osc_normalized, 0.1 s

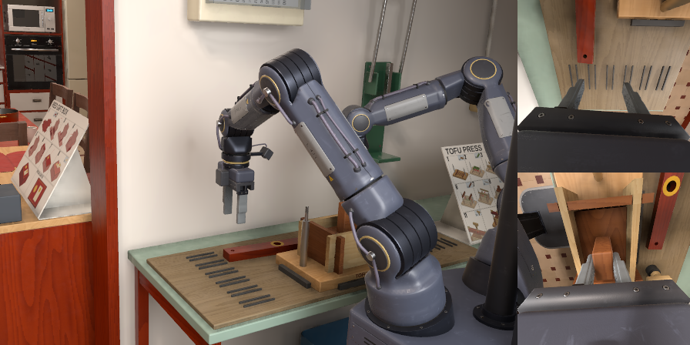R 413 -6 965, -1 0 -100, 100 -1 -1, 28. L 534 254 953, 0 0 -100, -100 8 0, 64. Base. Camera -591 919 1402, 81 -53 -25, -53 -84 5

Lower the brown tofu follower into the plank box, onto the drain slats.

[0.001, 0.000, -0.015, 0.000, 0.000, 0.000, 1.00, 0.000, 0.000, 0.000, 0.000, 0.000, 0.000, -0.16, 0.000, 0.000, 0.000]
